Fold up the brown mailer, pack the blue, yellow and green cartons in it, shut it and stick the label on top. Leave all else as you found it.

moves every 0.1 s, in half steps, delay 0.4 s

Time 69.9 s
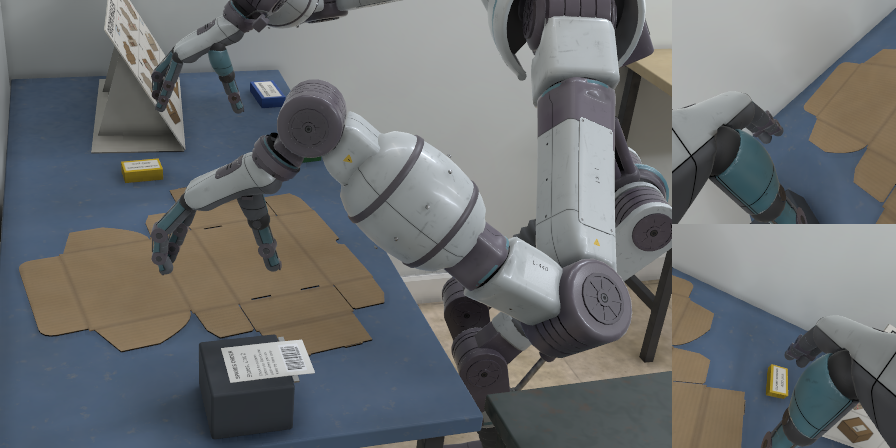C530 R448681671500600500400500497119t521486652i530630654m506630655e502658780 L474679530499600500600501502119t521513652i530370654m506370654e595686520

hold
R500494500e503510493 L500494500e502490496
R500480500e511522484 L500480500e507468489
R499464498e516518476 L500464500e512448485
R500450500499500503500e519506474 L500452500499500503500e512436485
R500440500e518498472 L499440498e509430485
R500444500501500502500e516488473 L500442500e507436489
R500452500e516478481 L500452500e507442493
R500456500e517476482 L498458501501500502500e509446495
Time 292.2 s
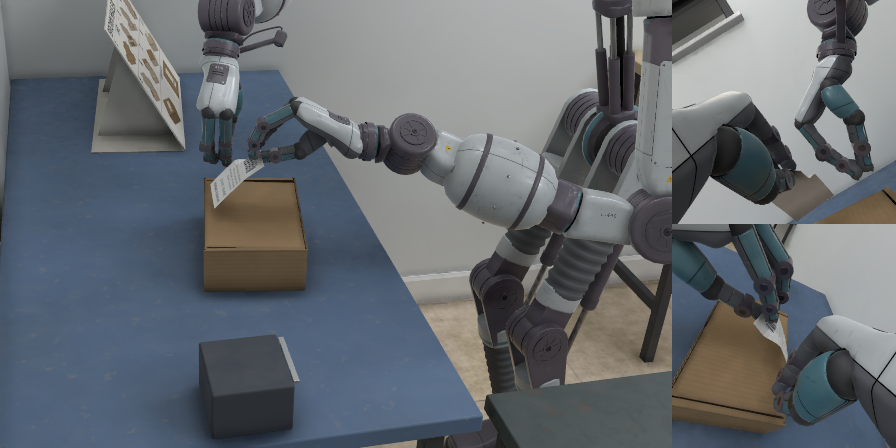C530 R463691638500600500486500401000t521550653i530565654m506563654e501621769 L481680619417554490554584507000t521452652i529437654m506435654e651697604

hold
Rt501503500i499497499 L503510501498504513500
R502500499 L508520502496508524500
L511530507494510525500
Ri500497499 L511528507496510524500t503492497i500505497
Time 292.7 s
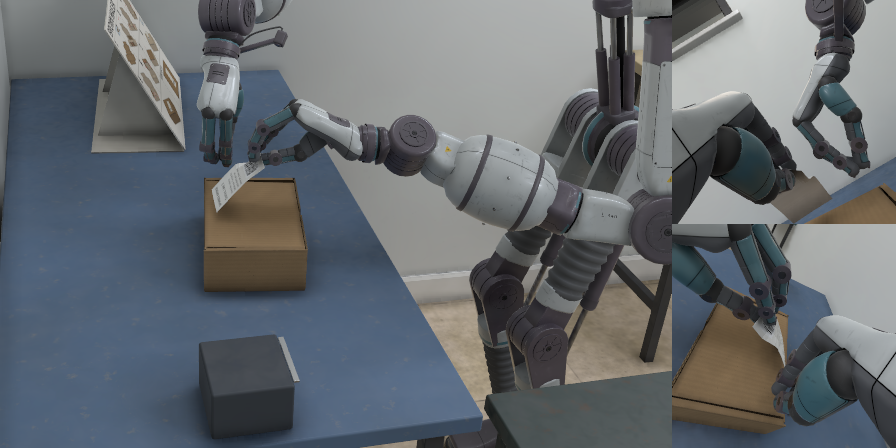C530 R463691638500600500486500401000t521550652i530565655m506563654e501621769 L481680618417555490554584507000t521452652i529438655m506435653e651697603

Rt501502499 L509530504498506508500t504491497i500506497m500502499
Ri500498499 L506530501503500489500
L505522497504500476500i499507497
Ri500498499 L510520496504500472500t503493498i499507498e513472334
L513520499504500472500t503492498e502466355
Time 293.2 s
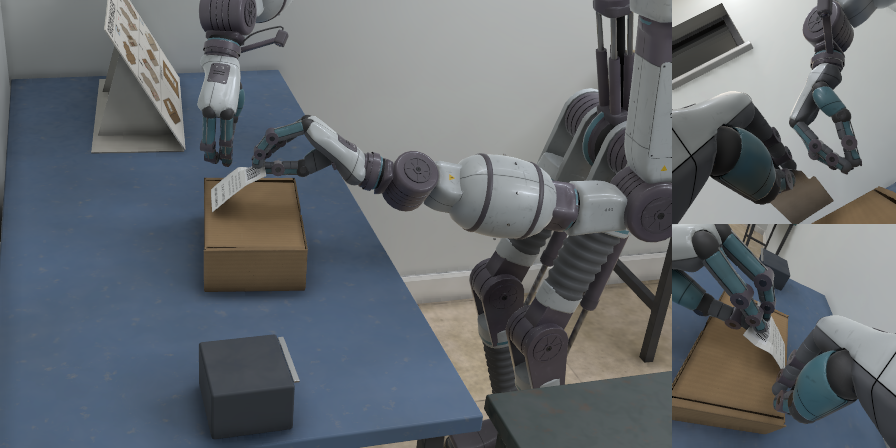C530 R463691638500600500486500401000t521550653i530565655m506564654e501621769 L483686620408538495538592501000t521451652i530437654m506435653e654701633

L511516503503500475500i500508497
L508514502501500478500
L506510501502502480500t503491497
R502500487 L504510500503502479500
R507504465 L503508498502500480500
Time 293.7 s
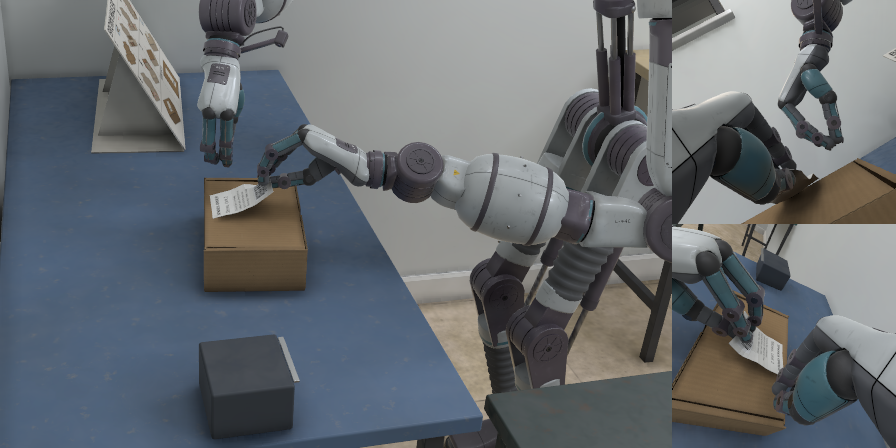C530 R463691637500600500486500401000t521550653i530565655m506564654e501621769 L485692620418557496557582503000t521451652i529438655m506436653e657697606

R513508445 L504508500502500480500
R517510428e488508439 L504508500503500479500t503493498i499506497
R518514426e489510436 L502506499502502485500t503492498i499507497m500501500
R518526435e496516444 Li499508497
R518536456e502522461 L500502500501500497500t504494499i500507498
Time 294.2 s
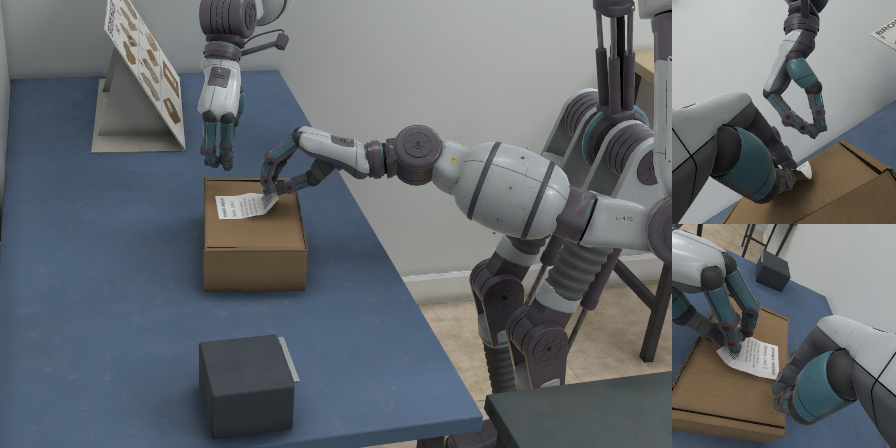C530 R464692633500600500486500401000t521550653i530565655m506564654e500622766 L487696620430572497572570505000t522451652i530437654m506436653e652689584

R513534480498500501500e507520481 L499500503t504493498i500509497
R510534496e509518495 Lt504492497
R504528502e506514499 Lt503491497
R501524502t501504499i500496499m500499500e504510500 Lm500502499
Rt501509498i500493498m500498500
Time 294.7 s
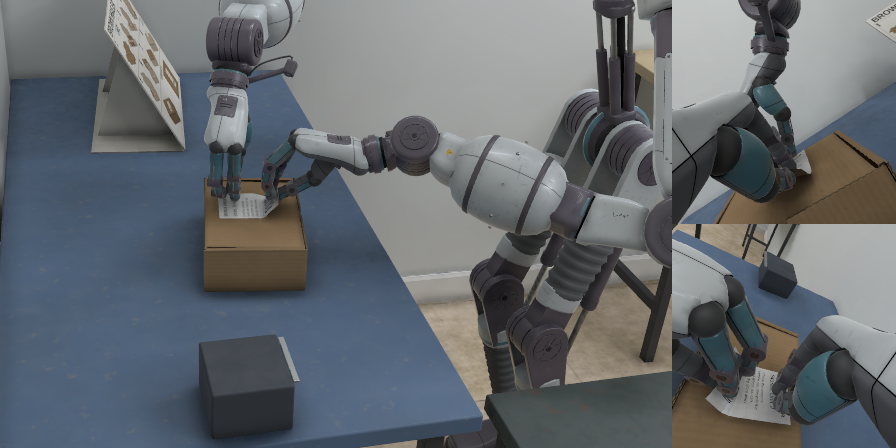C530 R469698617500600501486501401000t521550653i530565655m506564654e499626751 L488697620437578499578563505000t522451653i530437655m506436654e648685575

Rt501511497i499492497m500497499
hold
hold
Lt502496499i499504499m500501500
Lt501500500i500501500m500501500
